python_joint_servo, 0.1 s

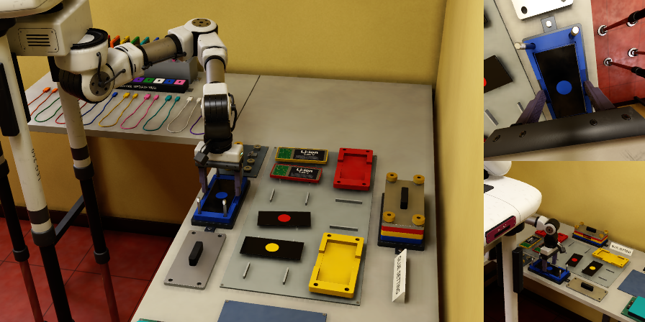R joints -55 92 98 135 94 83 16, 572 -74 42, 0 -1 -100, -99 11 0, 75. Torso joints 629. Base. Camera 827 -1415 929, -13 85 -51, 99 12 -4
arm.servo_j([-0.954, 1.606, 1.710, 2.353, 1.642, 1.441, 0.284])
arm.gripper.move(0.075)
torso.move(0.629)
base.move(0.000, 0.000, 0.000)

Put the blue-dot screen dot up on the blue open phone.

arm.gripper.move(0.035)
